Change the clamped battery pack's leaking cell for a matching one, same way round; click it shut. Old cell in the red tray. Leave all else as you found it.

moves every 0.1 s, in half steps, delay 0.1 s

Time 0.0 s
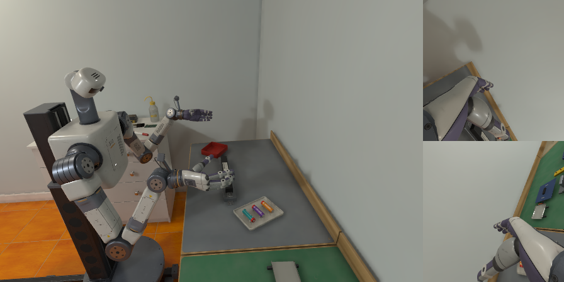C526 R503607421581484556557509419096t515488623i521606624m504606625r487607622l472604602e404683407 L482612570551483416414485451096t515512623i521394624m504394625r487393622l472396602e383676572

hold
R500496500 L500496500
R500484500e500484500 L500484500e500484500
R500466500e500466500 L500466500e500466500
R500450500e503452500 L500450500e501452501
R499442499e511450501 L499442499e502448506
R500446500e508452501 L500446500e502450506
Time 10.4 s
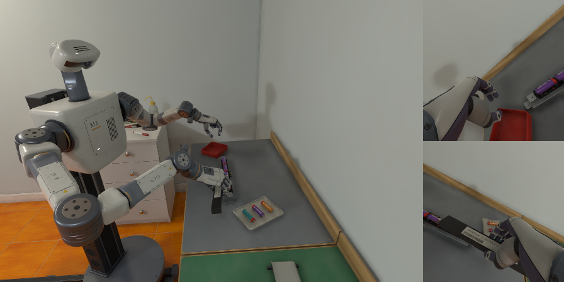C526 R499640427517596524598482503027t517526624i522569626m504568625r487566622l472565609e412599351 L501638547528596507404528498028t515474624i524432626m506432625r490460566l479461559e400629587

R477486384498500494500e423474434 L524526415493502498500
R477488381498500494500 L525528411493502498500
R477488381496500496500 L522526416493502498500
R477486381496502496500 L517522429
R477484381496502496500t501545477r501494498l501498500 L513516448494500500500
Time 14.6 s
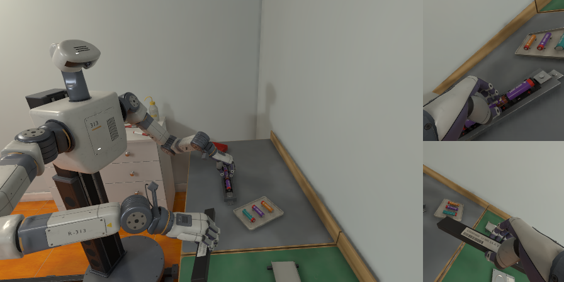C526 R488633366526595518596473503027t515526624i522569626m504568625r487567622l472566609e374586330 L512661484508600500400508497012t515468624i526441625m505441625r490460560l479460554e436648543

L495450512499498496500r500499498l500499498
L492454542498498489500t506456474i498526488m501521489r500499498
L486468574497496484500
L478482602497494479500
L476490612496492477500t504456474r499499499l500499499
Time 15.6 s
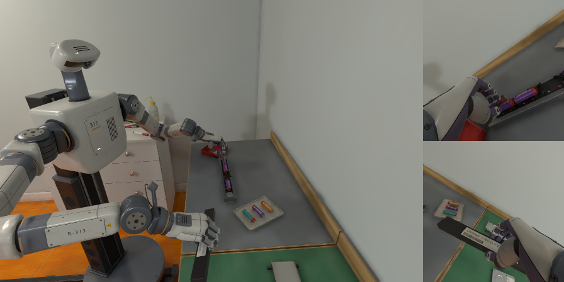C526 R488633366527595518596472503027t515526624i522569626m504568625r487567622l472566609e374586330 L505650521529596500405529488011t516467624i523440626m505440625r490458556l478458551e415640573

L479510612504492502500
L481516611503492503500
L479522609501492504500
L481522602501494504500
L483522592501494504500e444476518
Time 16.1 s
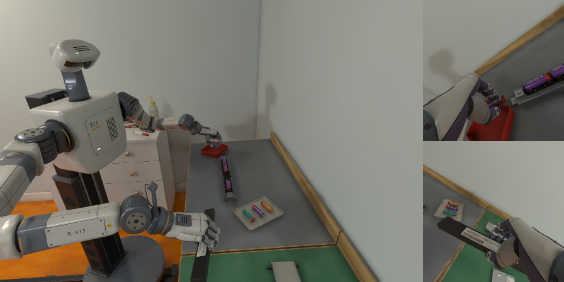C526 R488633366527595518596472503027t515526624i522569626m504568625r487567622l472566609e374586330 L500654549527596504405527483011t515466624i523440626m505440625r490457556l478458551e396631586

L489516566e461482510
L493512544501496501500e476490506
L497506521e489496502
hold
hold
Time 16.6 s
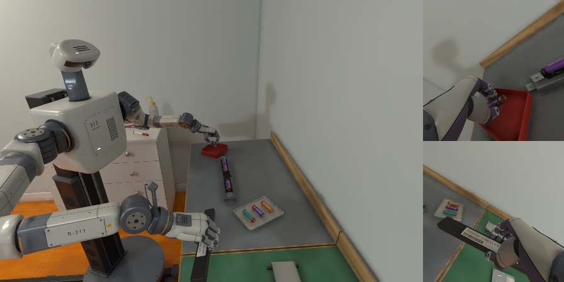C526 R488633366526595518596473503027t515526624i522569626m504568625r487567622l472566609e374586330 L498657562525597505405526480011t515466624i523440626m505440626r490457556l478458551e387627589

hold
Rt500539482i498476491m501490496r501495499l501499500 L500508497500500503500t503462480i497522490m500519490
Rt499534486i498478493m501491497 L501518499498500507500t502467484i497520492m500517492
Rt498531489i499481494m501492498r501496499 L503534500496500511500t501470487i497517493m498515493
Rt498528490i500482494m501493498 L503544503496500514500t503473489i497513495m496515493
Rt498526491i500483495m501494498r501496499l501499500 L501542501496500514500t505474490
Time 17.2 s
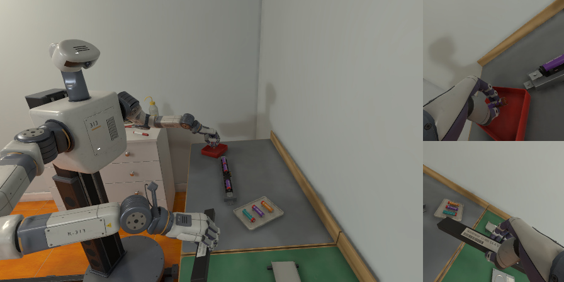C526 R488633366526595518596473503028t514525624i520569626m504568625r488567622l472566609e374586330 L498660562521598504404522480012t511467624i524442625m508439626r490457556l478458551e388627589

Rt498525492i500484496r501497499 L500530500498500510500t504481493i498509497m499511495
Rt498525492i500485496m500495499 L501518499500500506500t501493498i499503499m499504498
Rt499524493i499486496 L500510500500500503500t499501500i499499500m500499500
Ri499487496m500496499r500497499l500499500 L500504500t499502500i500497500m500497500
Rt500523493 Lt500504500i500495500m500495500
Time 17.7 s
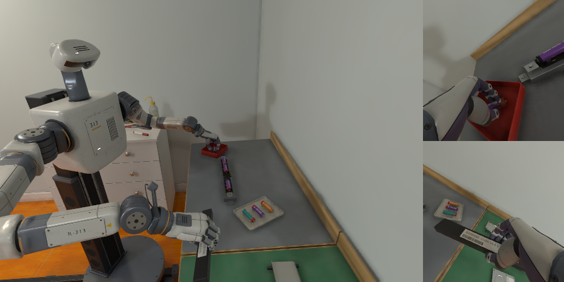C526 R488633366526595518596473503028t513524624i521567626m505568625r488568622l473567609e374586330 L498667562514599503403514480015t511469624i524441626m507438626r490457556l478458551e391627589

Rr500498499 Lt502508500i500491500m499492499r500502504l500502504
Lt503509500m499494499r500501504l500501503
Ri500488497l501498499 Lt504508501i500496500m500498500r500502507l501502506
Rt501523494 L500496500t504506501m500501500
L500484500m500502500r500501505l500500503
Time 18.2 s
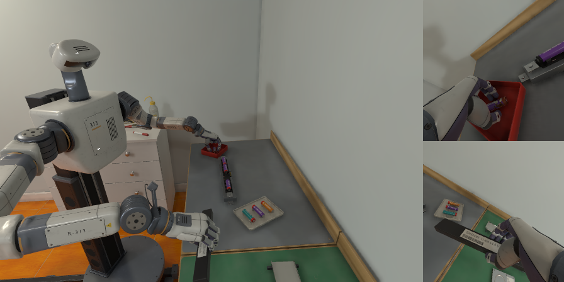C526 R488633366527595518596473503029t513524624i521568625m505568625r488568621l472567609e374586330 L498667562514599503403514480029t513475624i524431626m506430625r490459561l478460555e391627589

Rr500498500l500499500 L500458497t502502501r500500502l500500502
L500428494t499497500r500500502e516474518
L507418472499498496500t499496500e530476516
Rt502523493i499487496 L518434439499496493500l501500501
L530460407496494490500
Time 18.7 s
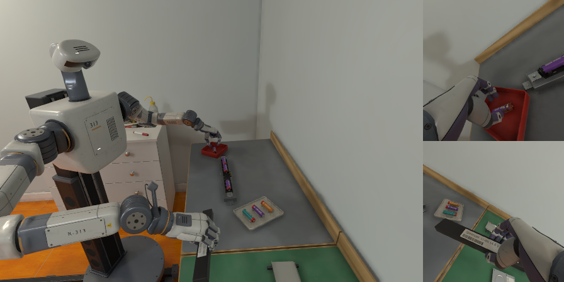C526 R488633366526595518596473503029t513524625i521568626m505568625r488568622l472567609e374586330 L498656560514599503403515479030t516477625i524431626m506432625r490460566l478461559e394623592

L535480392495494488500
L535490389495494488500
L534494387495494488500
L535494386495494488500
L535494386495494491500
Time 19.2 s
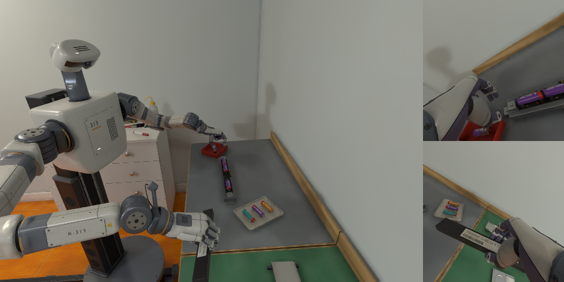C526 R488633366526595518596473503029t514524624i520568626m505568625r488568622l472567609e374586330 L506649534524597501406523473029t516475625i524431626m506432625r490460566l479461559e413630584

L537496385493494493500
L535496386492494494500
L534498384490496495500
L534498384492496497500e560528396
Rt503522493l501499500 L535500386492494499500
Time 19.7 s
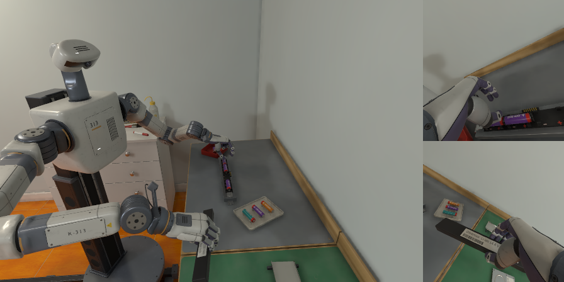C526 R488633366526595518596473503029t514525624i520568626m505568625r488568622l472567609e374586330 L515648506530595496409527467029t516475625i524431626m506432625r490460566l479461559e431643560

L537500387492494499500
L537502387493494504500
L537504387496494504500
L538504386498494507500
L538506386501494510500e546472389
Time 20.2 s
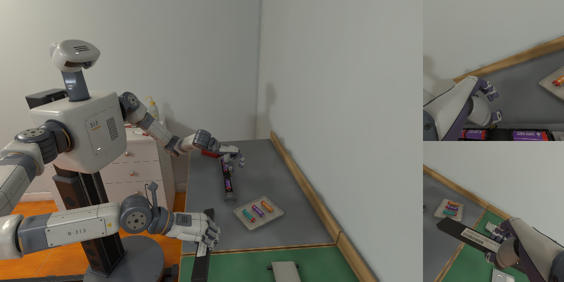C526 R488633366526595518596473503028t515525624i520569626m505568625r488568622l473567609e374586330 L524649478528596492411523461029t516475625i524431626m506432625r490460566l479461559e444645532

L537508385502494511500
L538510386505494514500
L538512383506494516500
L540512385509492519500
L533514393507494517500e538404389
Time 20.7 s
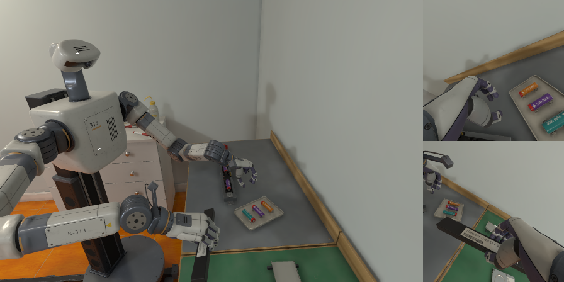C526 R488633366526595518596473503028t515525624i520569626m505568625r488568622l473567609e374586330 L534651450518598497411515457029t516475625i524431626m506432625r490460566l479461559e454635503

L530516410506494516500e535396410
L526518429505496512500e527398422
L517524456502496509500e513426443
L508528482e506462473
L503526497e503490497
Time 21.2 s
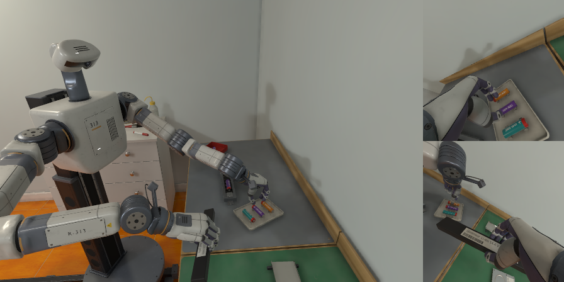C526 R488633366526595518596473503028t515525624i520569626m505568625r488568622l473567609e374586330 L540655429506600503412506453029t516475625i524431626m506432625r490460566l479461559e461612480

L501516501e504498502
L501508501e503500503
hold
hold
hold
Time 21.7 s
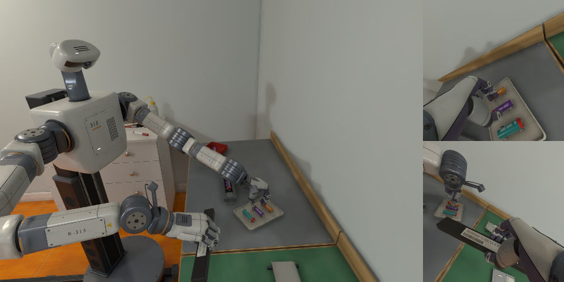C526 R488633366526595518596473503028t515525624i520569626m505568625r488568622l473567609e374586330 L540659428505600503412506453029t516475625i524431626m506432625r490460566l479461559e461610479

hold
hold
L500508500
L500516500
L499528499e500496497
L499536499e500492494
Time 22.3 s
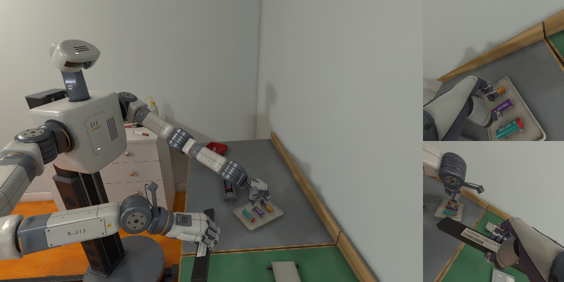C526 R488633366526595518596473503028t515525624i520569626m505568625r488568622l473567609e374586330 L540661428505600503412506453029t516475625i524431626m506432625r490460566l479461559e461611479

L500532500e501492492
L500524500500498500500t499494500i500506500m500505500e498494491
L500512500e502496496
Lt500494500i500506500m500505500
Lt500495500i499506500m500505500
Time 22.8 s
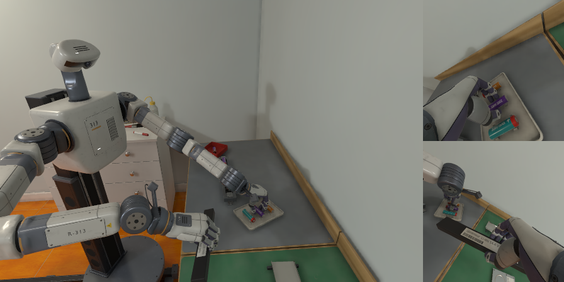C526 R488633366526595518596473503028t515525624i520569626m505568625r488568622l473567609e374586330 L540667428505600503412506452019t515470625i524437626m506436625r490460566l479461559e461609478

Lt500495500i499506500m500505500
Lt500498499i500502499m500501499
Lt501490497i499505498m500504498r500500499l500500499
Lt502482494i499508497m499507497r500500497l500500497
L500490500t502477492i498511496m499510496
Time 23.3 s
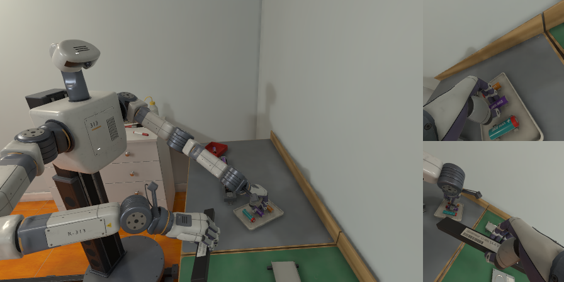C526 R488633366526595518596473503028t515525624i520569626m505568625r488568622l473567609e374586330 L540667428505600503412506452014t515468625i524439626m506439625r490460566l479461559e461609478

L500474500r500500497l501500497e512488516
L497452503499504499500i498512496m500511495r500500497e524496533
L494430508499512496500r500500497l501499498
L489432518499524493500r500500497l500500498
L483452529497540487500
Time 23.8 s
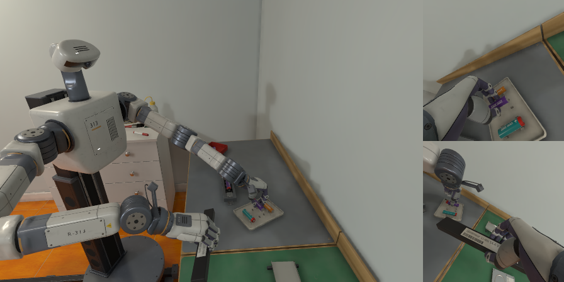C526 R488633366526595518596473503028t515525624i520569626m505568625r488568622l473567609e374586330 L539657429508600502410508457013t514467624i524440626m507439625r490460561l479460555e465609484

L477478537495552483500r500499497l500500498
L469484543494564478500
L466482546496570477500e503526657
L463484549500574479500t503478492r499499498l500499499e496508656
L465488547504576480500e490492645
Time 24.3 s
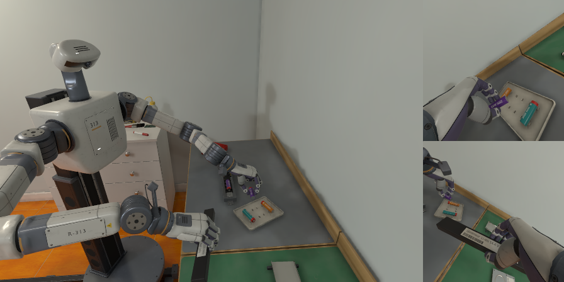C526 R488633366526595518596473503028t515525624i520569626m505568625r488568622l473567609e374586330 L534650438523597492403523503013t514467624i524440626m507439625r490459558l479460552e469618517

Rt501522494m500495499l499499500 L466492546508578482500e487480630
L468496545514576482500r500498499l500499499e487466615
L470498545518576484500
L472498544521576487500
L473500542522576489500
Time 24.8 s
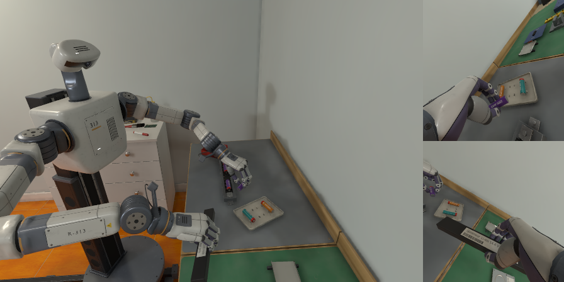C526 R488633366526595518596473503029t515525624i520569626m504568625r488568622l472566609e374586330 L525649450529595486429531563013t515467624i524440626m507439625r490457556l478458551e466612548

L478498541522574489500
L481498539520570490500
L485496535520564490500
Ri500486496l501498500 L487498533519562491500
L487498533520564493500
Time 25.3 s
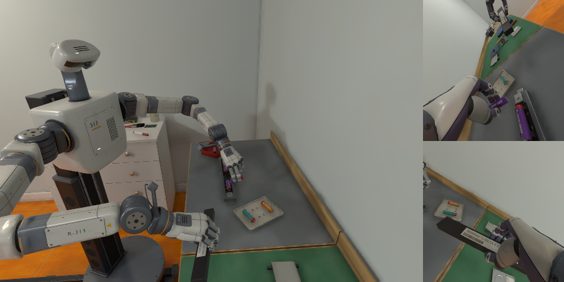C526 R488633366527595518596473503029t515525624i520569626m504568625r488568622l472566609e374586330 L520649459530595487480520596013t515467624i524440626m507439625r490457556l478458551e466596561

L486498536523568493500
L485496535523574493500
L485496535523576496500t504478492
L488498535524574497500e517492471
L489500536524576497500e522488462
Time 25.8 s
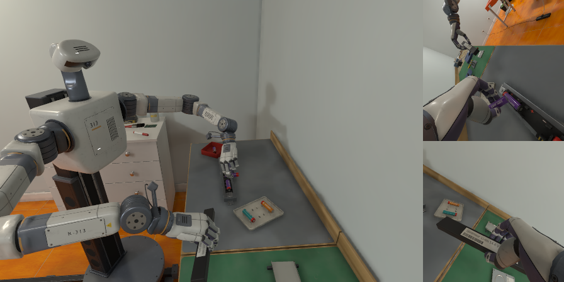C526 R488633366526595518596473503029t515525624i521568626m504568625r488568622l472566609e374586330 L516649468527596488539501592013t515467624i524440626m507439625r490457556l478458551e467594561

L489502536523578496500e524488458
L491504538520578498500e522492456
L493506538517576501500e521494455
L495508537514576504500e518494454
L495508534511572504500e520492453
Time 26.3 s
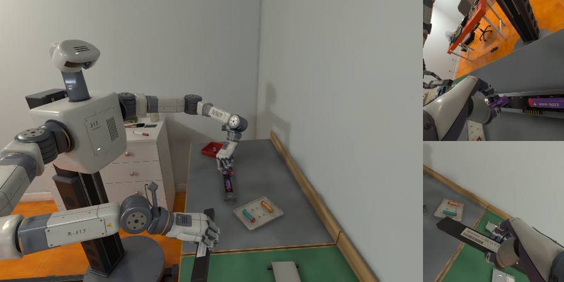C526 R488633366526595518596473503029t515525624i521568626m504568625r488568622l472566609e374586330 L513650478520597487586488549013t515467624i524440626m507439625r490457556l478458551e471591552

L497510530511564504500e514486461
L497510524510552502500
L498516515507534502500
L499526508504518502500
L500528503
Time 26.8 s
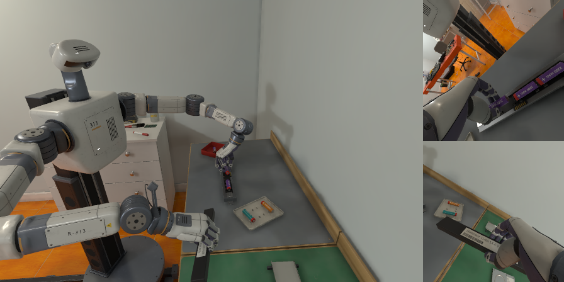C526 R488633366526595518596473503029t515525624i521568626m504568625r488568622l472566609e374586330 L512653483512598486599489506013t515467624i524440626m507439625r490457556l478458551e475590543

hold
L500504500
hold
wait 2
L500502500499496499500
L499506501497494500500
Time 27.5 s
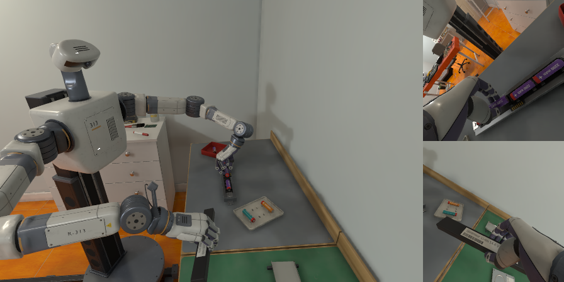C526 R488633366526595518596473503029t515525624i521568626m504568625r488568622l472566609e374586330 L512656484512598487599489505013t515467624i524440626m507439625r490457556l478458551e475591542

L499510501
L499512501
L500510503
L501508504
Ri500487496m500495498r499498500l502499500 L500508503506500500500
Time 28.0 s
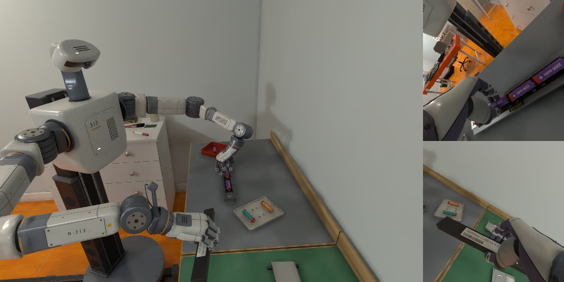C526 R488633366526595518596473503029t515525624i521568626m504568625r488568622l472566609e374586330 L512658484512598486599489508013t515467624i524440626m507439625r490457556l478458551e474593543

L499510499513500499500
L499512496518500500500
L502512496518500500500
L502514496514498501500
L500518497508500501500
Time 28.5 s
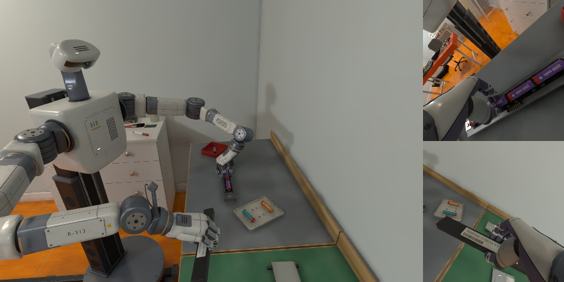C526 R488633366526595518596473503028t515524624i521568625m504568625r487567622l474566610e374586330 L512660484512599496599488506013t515467624i524440626m507439625r490457556l478458551e475593538

Rm500496499r501497499l500499499 L501524499
L500528500
L500526500
Ri499487497r500498500l499500500 Lt502478492m499510496
hold
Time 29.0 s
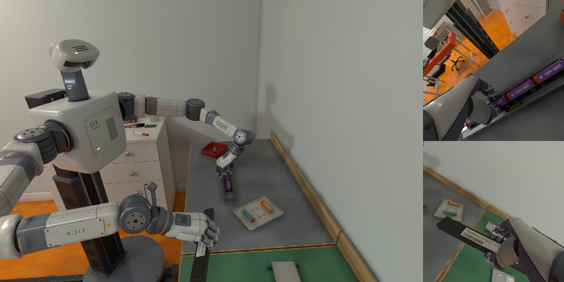C526 R488633366527595518596472503029t515524624i521568625m504568625r488567622l473566609e374586330 L511662484512599499599488506013t515468624i524440625m507440625r490457556l478458551e476594536

hold
L501508499t501488496i499505498m500505498
R504502502 L501500499t501500500i500500501m501500500
R505502512 L503498500t500502500i500498500m500498500
R507502529 L500498500t500504500i500496500m500496500
